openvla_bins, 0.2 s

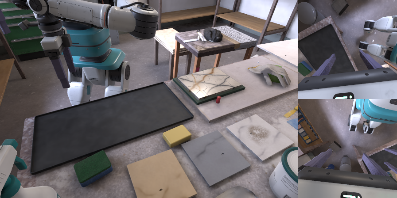R -595 -263 675, 2 77 64, 98 12 -17, 128. L -307 -87 695, 2 77 64, -12 -63 77, 100. Camera 508, -2 -77 -64

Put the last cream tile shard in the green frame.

done
